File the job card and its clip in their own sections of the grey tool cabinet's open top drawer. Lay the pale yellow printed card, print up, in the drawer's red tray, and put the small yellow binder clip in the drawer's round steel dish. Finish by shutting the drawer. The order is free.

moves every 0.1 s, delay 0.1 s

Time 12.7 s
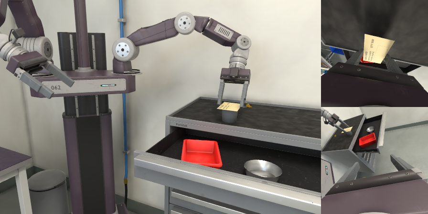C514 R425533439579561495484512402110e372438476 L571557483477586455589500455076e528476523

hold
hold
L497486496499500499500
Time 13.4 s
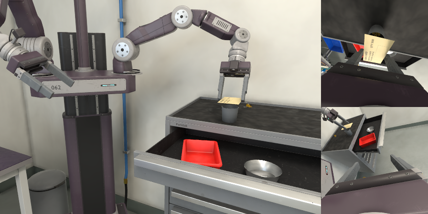C514 R425533439579561495484512402110e372438476 L569549475480585451590496456076e524470521

L481494453493496498500
L479504455495494499500
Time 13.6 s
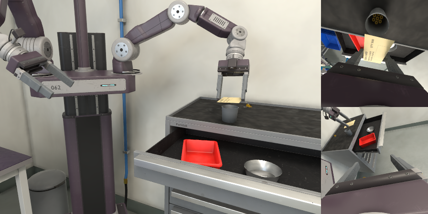C514 R425533439579561495484512402110e372438476 L565547464483583447591492459076e521466518

L476514459496493501500
L474524465498493502500
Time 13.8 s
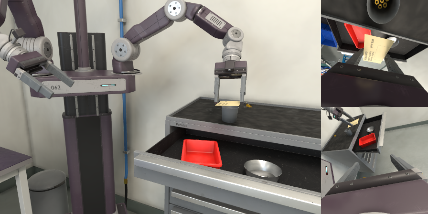C514 R425533439579561495484512402110e372438476 L561548455486581443593491463076e518463514

L474530471500493503500
L473534477501493503500
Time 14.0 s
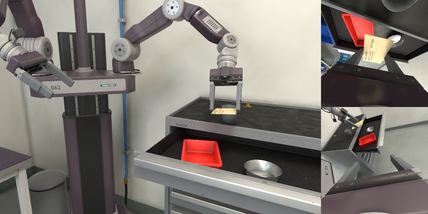C514 R425533439579561495484512402110e372438476 L557553449487581442594492467076e517463510

L472537482503492503500
L470537487505492503500
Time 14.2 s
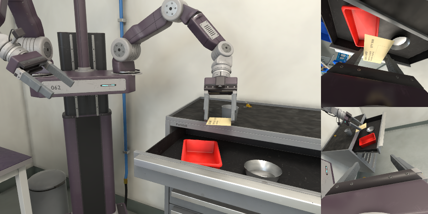C514 R425533439579561495484512402110e372437476 L550562442488581443596495473076e516465506

L470535492506492502500
L473527498506493501500
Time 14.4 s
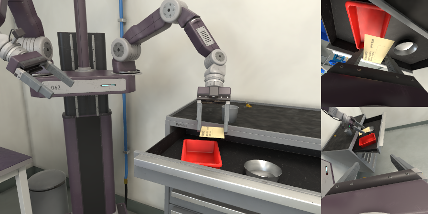C514 R425533439579561495484512402110e372437476 L544570440490583445598498479076e515466502

L478518502506495500500
L487509502504497500500
